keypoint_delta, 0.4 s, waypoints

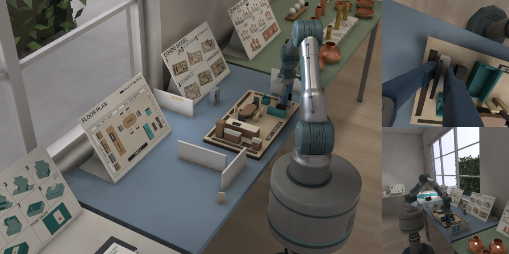R 434 1419 2180, -2 100 -9, -50 -9 -86, 19. Base. Camera 1463, 0 58 81, 100 1 0

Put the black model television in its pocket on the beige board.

R498503495499499509505504518
